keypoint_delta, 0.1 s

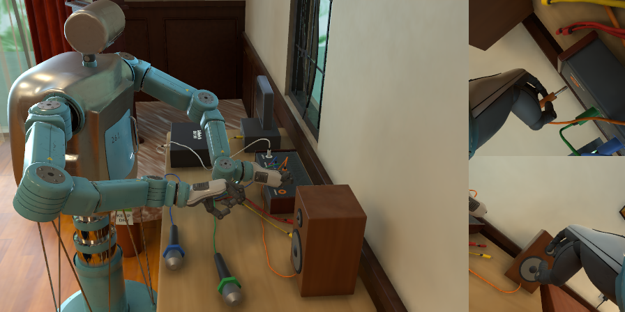R 12 668 992, 67 74 6, 74 -67 7, 14, tips 17 26 106, 17 68 108, 6 43 74. L 177 735 1308, 66 17 74, -75 0 66, 2, tips 18 -34 106, 19 -58 108, 6 -44 63. Base. Camera 862, 0 46 89, 100 -1 0

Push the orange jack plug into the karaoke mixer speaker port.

R500500500497503500503497500t500500500i500500500m500500499 L497508500505496497498495503t501493497i502509495m500500500 B500500500
